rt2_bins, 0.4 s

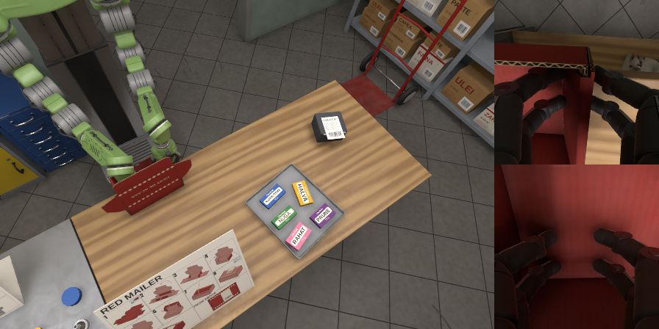R 639 -38 868, 1 1 -100, -5 100 1, 36, tips 18 -27 147, 18 26 147, -18 26 147, -18 -26 146. L 570 110 883, 1 -5 -100, -5 100 -5, 21, tips 18 20 145, 18 -18 145, -18 -18 145, -18 19 144. Base. Camera 1222 31 2009, -37 28 -88, 53 84 4

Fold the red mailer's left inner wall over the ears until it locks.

0 132 130 141 130 127 128 167 129 130 127 128 127 128 128 129 127 128 128 128 129 128 128 128 128 128 246 128 125 128 128 133 126 128 133 126 128 123 126 128 128 128
